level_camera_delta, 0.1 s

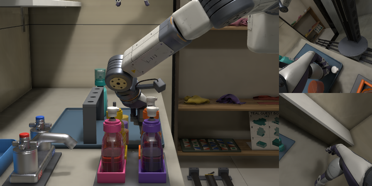R -28 -16 1771, 0 100 0, -99 0 17, 96, tips 15 -12 123, 21 106 124, 4 106 125, -13 107 122, -28 104 102. L 17 352 1171, 2 100 3, -47 4 -88, 0, tips 17 -44 124, 24 -53 126, 6 -48 123, -10 -40 66, -21 -39 59. Base. Camera 377, 0 19 98, 100 0 0

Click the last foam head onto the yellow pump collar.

R500500500t500500500 L500492499500506500501t499507500i500497500m501491502r500500501l500500500 B500500500
